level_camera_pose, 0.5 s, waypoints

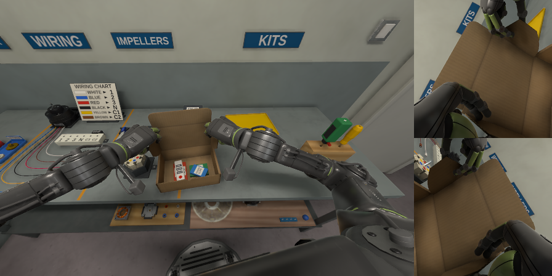R 30 374 367, -5 81 58, -79 -39 48, 26, tips 15 25 125, 24 64 126, 6 69 126, -10 40 66, -22 39 60. L -198 373 330, -13 81 57, -59 40 -70, 26, tips 15 -25 125, 24 -64 125, 6 -68 125, -10 -40 66, -21 -39 59. Base. Head -12 46. Camera 568, 0 72 69, 100 0 0
R508594342495581558421461548026t500500500i500500500m500500500r500500500l500500500 L450593333487581557441540430026t500500500i500500500m500500500r500500500l500500500 B500500500 E500500

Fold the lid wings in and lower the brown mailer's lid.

R506592345467581548415452523019t501501500i500489500r500501499l501500499 L451592336516581556426547452020t500499500i500511500r500500499l499500500
